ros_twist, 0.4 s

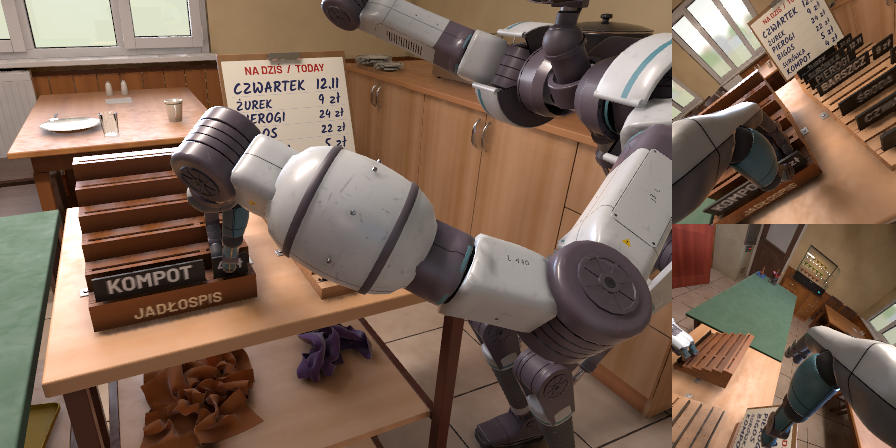R 722 -221 511, 0 0 -100, 100 0 0, 119, tips 21 -14 152, 30 130 154, 6 130 155. L 844 125 82, 2 -13 -99, -7 99 -13, 15, tips 21 -40 153, 34 -75 154, 8 -75 154. Base. Camera 889 829 454, -28 -86 -42, -95 30 1

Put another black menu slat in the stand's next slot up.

right_twist: {linear: {x: 0.000, y: 0.000, z: 0.000}, angular: {x: 0.00, y: 0.00, z: 0.00}}
right_gripper: {position: 0.119}
right_thumb: {thumb_x: 0.000, thumb_y: 0.000, thumb_z: 0.000}
right_index: {index_x: 0.000, index_y: 0.000, index_z: 0.000}
right_middle: {middle_x: 0.000, middle_y: 0.000, middle_z: 0.000}
left_twist: {linear: {x: -0.016, y: -0.015, z: 0.073}, angular: {x: 0.00, y: 0.00, z: 0.00}}
left_gripper: {position: 0.016}
left_thumb: {thumb_x: 0.000, thumb_y: -0.004, thumb_z: 0.000}
left_index: {index_x: 0.000, index_y: 0.000, index_z: 0.000}
left_middle: {middle_x: 0.003, middle_y: -0.001, middle_z: 0.002}
cmd_vel: {linear: {x: 0.000, y: 0.000}, angular: {z: 0.000}}
